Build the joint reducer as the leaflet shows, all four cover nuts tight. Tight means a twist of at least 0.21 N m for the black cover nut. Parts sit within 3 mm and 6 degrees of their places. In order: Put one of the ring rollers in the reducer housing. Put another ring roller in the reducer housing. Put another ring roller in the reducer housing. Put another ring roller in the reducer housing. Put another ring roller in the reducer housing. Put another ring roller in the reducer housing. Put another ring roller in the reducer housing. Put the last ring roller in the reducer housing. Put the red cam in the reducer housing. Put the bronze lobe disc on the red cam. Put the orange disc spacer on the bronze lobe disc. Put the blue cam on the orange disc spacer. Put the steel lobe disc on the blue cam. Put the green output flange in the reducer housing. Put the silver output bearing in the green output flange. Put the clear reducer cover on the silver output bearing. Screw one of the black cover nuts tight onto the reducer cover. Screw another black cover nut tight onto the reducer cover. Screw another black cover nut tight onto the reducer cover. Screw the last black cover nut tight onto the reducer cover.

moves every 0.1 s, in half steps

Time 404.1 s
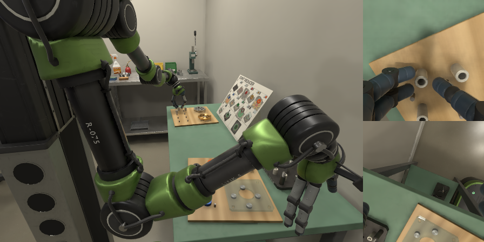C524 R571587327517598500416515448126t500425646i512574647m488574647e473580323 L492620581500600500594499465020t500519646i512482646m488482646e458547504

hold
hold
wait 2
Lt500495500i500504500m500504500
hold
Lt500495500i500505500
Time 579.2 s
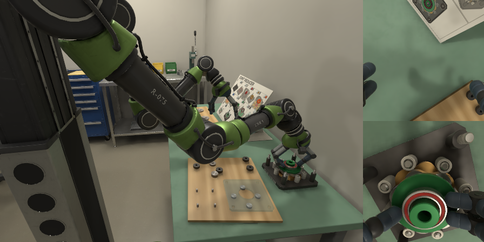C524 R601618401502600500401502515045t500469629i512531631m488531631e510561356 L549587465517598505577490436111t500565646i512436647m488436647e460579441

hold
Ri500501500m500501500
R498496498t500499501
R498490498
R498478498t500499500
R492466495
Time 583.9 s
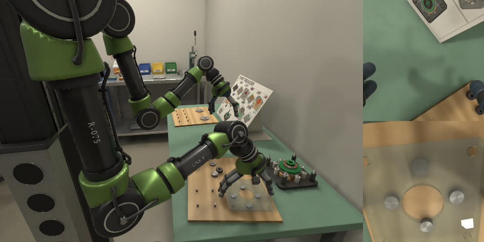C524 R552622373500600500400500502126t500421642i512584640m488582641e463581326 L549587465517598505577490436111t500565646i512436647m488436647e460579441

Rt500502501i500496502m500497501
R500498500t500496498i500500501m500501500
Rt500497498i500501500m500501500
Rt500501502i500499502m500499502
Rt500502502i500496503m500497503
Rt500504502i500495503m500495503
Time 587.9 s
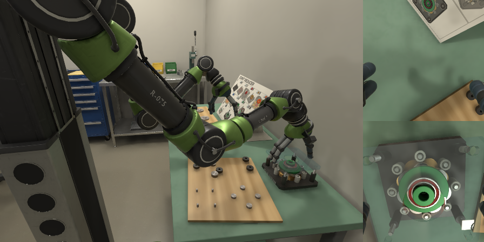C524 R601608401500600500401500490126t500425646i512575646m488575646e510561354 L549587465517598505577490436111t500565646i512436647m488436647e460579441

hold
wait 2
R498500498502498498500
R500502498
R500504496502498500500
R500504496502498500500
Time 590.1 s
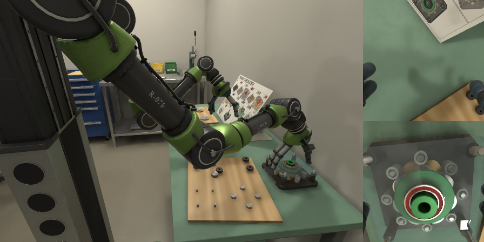C524 R601614401501600501401501488126t500425646i512575646m488575646e509562353 L549587465517598505577490436111t500565646i512436647m488436647e460579441

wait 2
Rt500510503i500492503m500491503
Rt500503501i500498501m500498501
Rt500499500i500501500m500501500
Rt500498499i500502499m500502499
Rt500497498i500503498m500503498
Rt500496497i500505497m500504497
Rt500492495i500508495m500507495
Ri500506496
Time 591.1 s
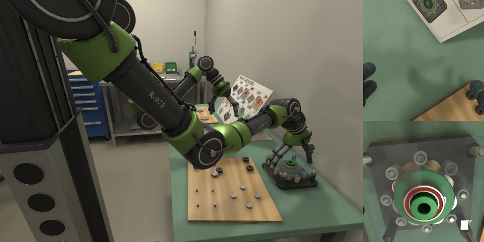C524 R601615401501600501401501488126t500419642i512581643m488580643e509562353 L549587465517598505577490436111t500565646i512436647m488436647e460579441

Ri500503498
hold
hold
R498496498
R498492498
R498480498
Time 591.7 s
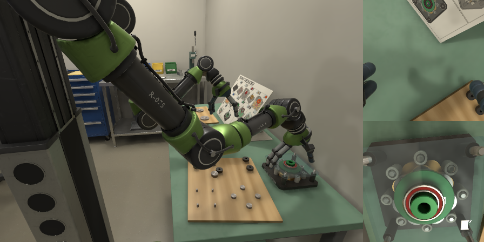C524 R601614401501600501401501488126t500415639i512584641m488584640e509562353 L549587465517598505577490436111t500565646i512436647m488436647e460579441

R497468490500502498500
R494454464502508494500
R487452429501516490500
R478464391503526486500
R473480366503532482500
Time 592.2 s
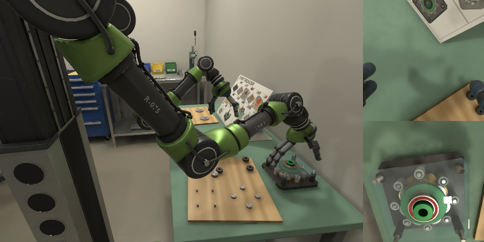C524 R600607392506600502400506496126t500415639i512584641m488584640e504567348 L549587466517598505577490436111t500565646i512436647m488436647e460579441

R471494350505536480500
R471502346506536477500
R471510346506536477500
R471520348506536477500
R471528350509536479500
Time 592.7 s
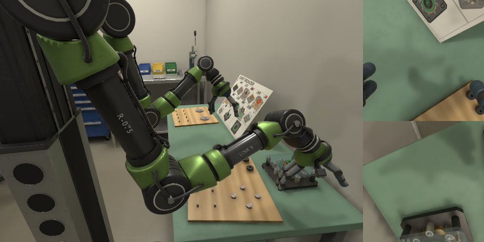C524 R595607360523597503405521523126t500415639i512584641m488584640e486577333 L549587465517598505577490436111t500565646i512436647m488436647e460579441

R474532355511534479500
R478528379509528483500
R482522411505522488500
R488514449503512492500
R494506476
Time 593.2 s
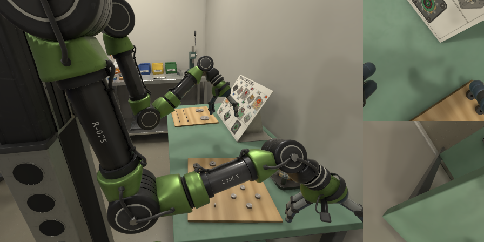C524 R591613337534594504414529541126t500415639i512584641m488584640e473580326 L549587465517598505577490436111t500565646i512436647m488436647e460579441

R497502492500502498500
hold
hold
hold
R498494500 L498494498
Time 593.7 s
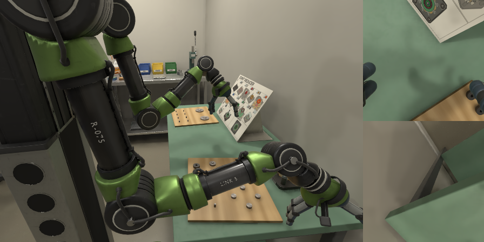C524 R591613336535594503415530542126t500415639i512584641m488584640e472580326 L549587465517598505577490436111t500565646i512436647m488436647e460579441

R498484500e502486500 L498484500e502486500
R498468500e502470500 L498468500e502470500
R498452500e502454500 L498452500e502454500
R498438500e504448502 L498440498e504446502
R498434498e504446502 L498434498e506444504
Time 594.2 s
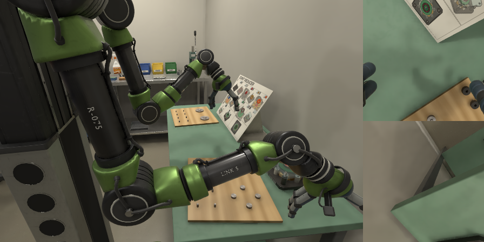C524 R591605336535594503415530542126t500415639i512584641m488584640e472574326 L549579465517598505577490436111t500565646i512436647m488436647e460573441

R498438498e504446502 L498438498e506446502
R498444498e504446500 L498442500e504446502
R498446500e502446500 L498446500e502446500
R498446500e502446500 L498446500e500446500
R498444500e502446500 L498446498e500446500
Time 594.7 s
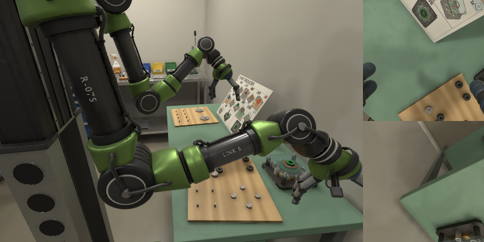C524 R591593336535594503414530542126t500415639i512584641m488584640e472563326 L549567465517598505577490436111t500565646i512436647m488436647e461561442

R498448498e502446500 L498448498e500446500
R498446498e502446500 L498446498e500446500
R498446498e502446500 L498446500e500446500
R498448500e502446500 L498448500e500446500
R498458500e500446500 L498458500e496448498
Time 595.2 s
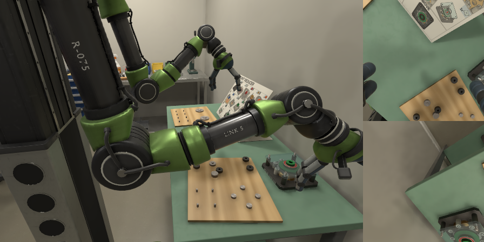C524 R591582336535594503414530542126t500415639i512584641m488584640e472551326 L549556465517598505577490436111t500565646i512436647m488436647e461550442

R498472500e500462500 L496472498e494462496
hold
hold
hold
hold
B500504502
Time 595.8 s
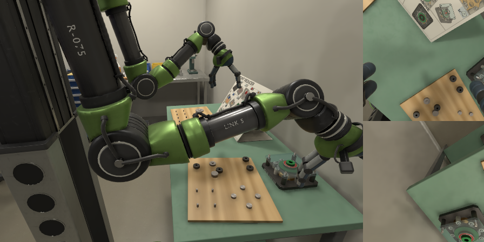C524 R591580336535594503414530542126t500415639i512584641m488584640e472546326 L549553465517598505577490436111t500565646i512436647m488436647e460545441

L498498500 B499514508
B499527516
B498539524
B497548529
B496554532
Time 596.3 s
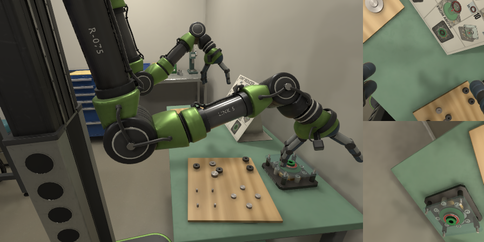C524 R590580362534594506412530536126t500415639i512584641m488584640e472546345 L539553488516598507581491442111t500565646i512436647m488436647e451545459

B496555533
B497552532
B497546529
B498537523
B498525515
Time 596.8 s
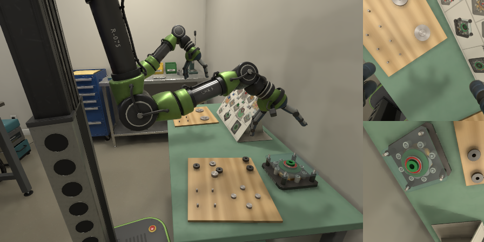C524 R583579407534594509408530526126t500415639i512584641m488584640e468546375 L518554527516598508587490451111t500565646i512436647m488436647e435545486

B499511507
hold
hold
hold
hold
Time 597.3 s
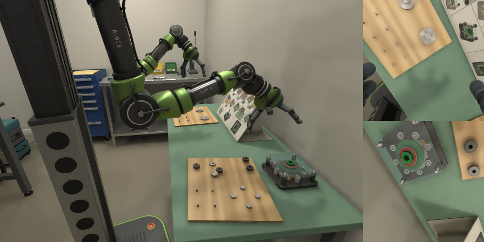C524 R583580410533594510408530525126t500415639i512584641m488584640e468546378 L517553528515598509587491452111t500565646i512436647m488436647e433545488

hold
hold
hold
hold
hold
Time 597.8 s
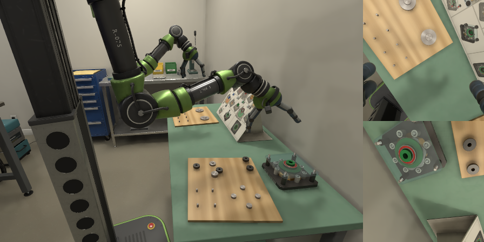C524 R582579411533594510408530525126t500415639i512584641m488584640e468546378 L516553530516598508587490452111t500565646i512436647m488436647e433545489

hold
hold
hold
hold
Rt500501501i500499501m500499501
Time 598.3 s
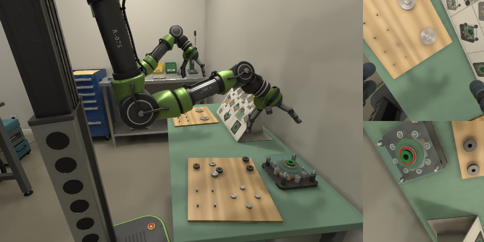C524 R582579411533594510408530525126t500415639i512584641m488584640e468546378 L516553529515598508587490452111t500565646i512436647m488436647e433545489

Rt500504503i500496503m500496503
Rt500508505i500493505m500493505
Rt500509505i500491505m500491505
hold
hold
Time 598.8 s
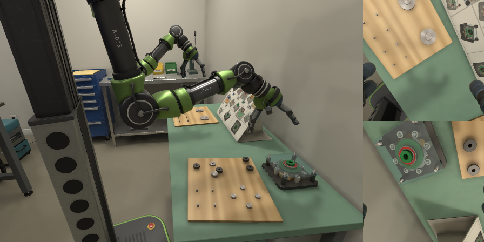C524 R582579411533594510408530525126t500424645i512576646m488576646e468546378 L516553529515598508587490452111t500565646i512436647m488436647e433545489

hold
hold
R486520495497498508500t500503500i500497500m500496500
R471546492493496517500t500511500i500489500m500488500
R453578487490492529500t500512500i500488500m500487500
R439600486487490537500t500512500i500489500m500488500
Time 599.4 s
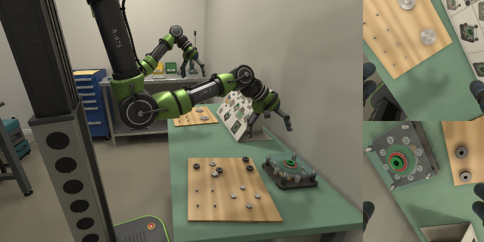C524 R578586410526596508405523522113t500434646i512565647m488564647e467546378 L516553529515598508587490452111t500565646i512436647m488436647e433545489

R433612485487490541500t500511500i500489500m500488500
R435614484487490541500t500511500i500489500m500488500
R453592487490492529500t500511500i500489500m500488500
R471562492495496516500t500511500i500489500m500488500
R488532497t500511500i500488500m500488500
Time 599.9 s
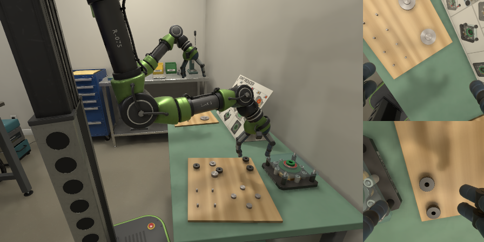C524 R567607407501600500401501515079t500451646i512549647m488546646e468546378 L516553529515598508587490452111t500565646i512436647m488436647e433545489

Rt500511500i500488500m500488500
Rt500512500i500488500m500488500
Rt500512500i500488500m500488500
Rt500512500i500488500m500490500
Rt500506500i500495500m500495500
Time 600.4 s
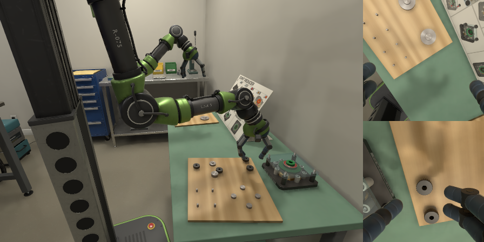C524 R566609407501600500401500515044t500468646i512531647m488529647e468546378 L516553529515598508587490452111t500565646i512436647m488436647e433545489

Rt500505500i500495500m500496500
Rt500504499i500497499
R498508498500498500500t500508498i500494499m500494499
R498522498t500503499i500498499m500498499
R498534500498498502500t500499500i500500501m500501500
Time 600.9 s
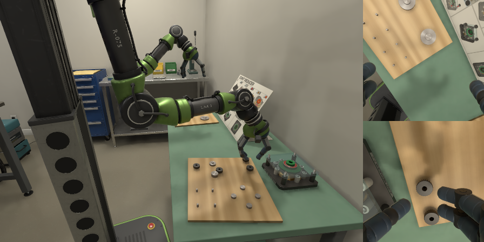C524 R566610407500600500401500514030t500477644i512524646m488523646e468546378 L516553529515598508587490452111t500565646i512436647m488436647e433545489

R498540500t500497501i500501501
R498546500
R498552500
R498546500
R498532500
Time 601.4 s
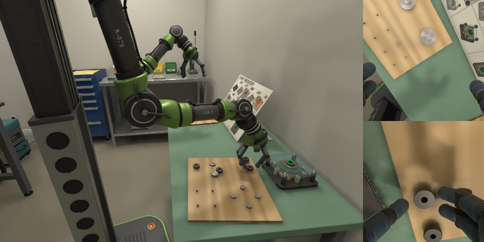C524 R566620407499600499401499514034t500474645i512525647m488525646e470546379 L516553529515598508587490452111t500565646i512436647m488436647e433545489

R498516498
hold
hold
hold
Rt500505500i500494500m500496500
hold
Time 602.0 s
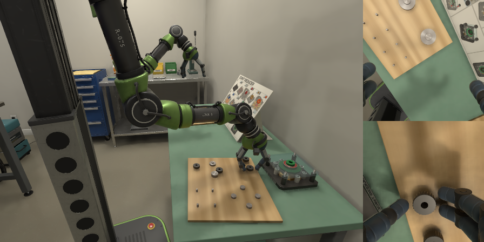C524 R566622407500600499401500514033t500475645i512524647m488525646e471546379 L516553529515598508587490452111t500565646i512436647m488436647e433545489

Rt500505500i500494500m500496500
Rt500505500i500494500m500496500
Rt500505500i500494500m500496500
Rt500501500i500497499m500496500
Rt500499500i500499499m500495500
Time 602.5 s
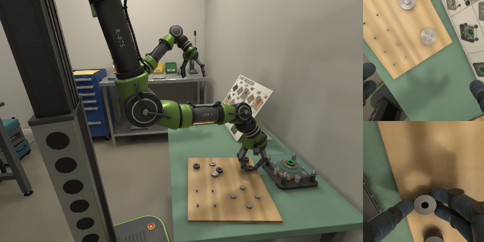C524 R566622407500600499401500514021t500480646i512518647m488519647e471546379 L516553529515598508587490452111t500565646i512436647m488436647e433545489

R498494500t500504498i500496498m500499499
R498488500t500509497i500494498m500498499
R498476500t500508498i500495499
R500462498m500497499
R505444492t500505499i500494499m500496499
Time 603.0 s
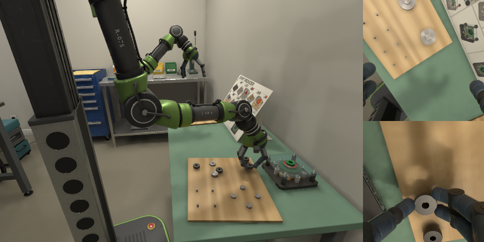C524 R566619407500600499401500514020t500482645i512518647m488519647e470546379 L516553529515598508587490452111t500565646i512436647m488436647e433545489

R515434483i500493498
R530432468
R549438452
R568456435502502502500
R581472422
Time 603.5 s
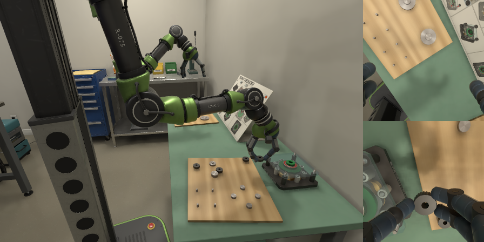C524 R574607400499600500401499514020t500481646i512517647m488519646e474546379 L516553529516598508587490452111t500565646i512436647m488436647e433545489

R583486420t500506498i500494498
R575494427500500502500
R556500444t500507498i500493498m500495499
R535504461t500508497m500494498
R517506479
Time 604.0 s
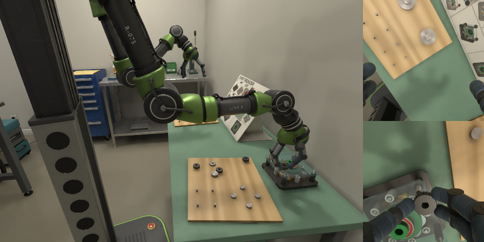C524 R588606386498600501401497515019t500481645i512517647m488519647e486542378 L516553529515598508587490452111t500565646i512436647m488436647e433545489

R505504492
hold
Rt500506498m500495498
Rt500505499i500494498m500496499
hold
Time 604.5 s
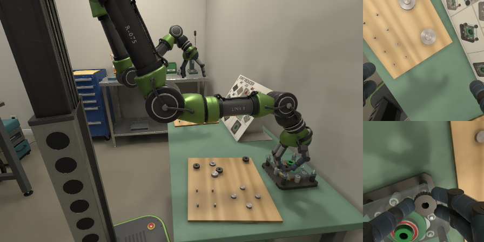C524 R589606385498600501401498515019t500481645i512517647m488519646e487542378 L516553529515598508587490452111t500565646i512436647m488436647e433545489

hold
hold
R498502500
R498504500
hold
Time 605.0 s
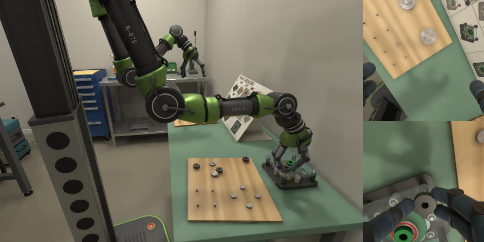C524 R589607386498600500401498515020t500481646i512517647m488519646e487542378 L516553529515598508587490452111t500565646i512436647m488436647e433545489

R500504498
R500504498
R498504498
R498504500
R498504500
